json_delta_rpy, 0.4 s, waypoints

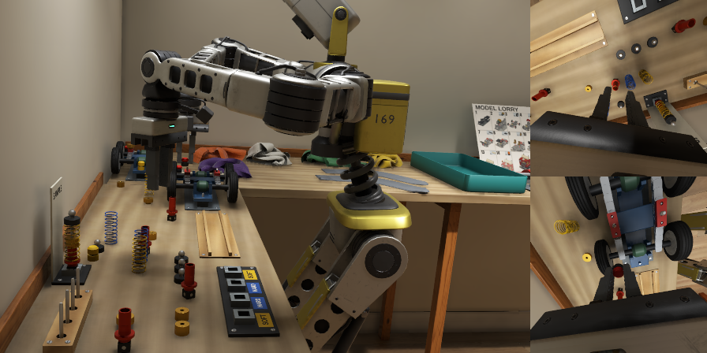R 389 -91 124, 0 1 -100, -100 -9 0, 18. L 408 301 150, 0 0 -100, 48 88 0, 26. Base. Camera 291 1311 384, -8 -98 -21, -100 6 7

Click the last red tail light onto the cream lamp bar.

{"right": {"position": {"x": -65.6, "y": -150.7, "z": -0.5}, "rotation": {"roll": -0.4, "pitch": 0.2, "yaw": 0.0}, "grip": 0.00}, "left": {"position": {"x": 0.0, "y": 0.2, "z": 0.0}, "rotation": {"roll": 0.1, "pitch": 0.0, "yaw": 0.0}}}
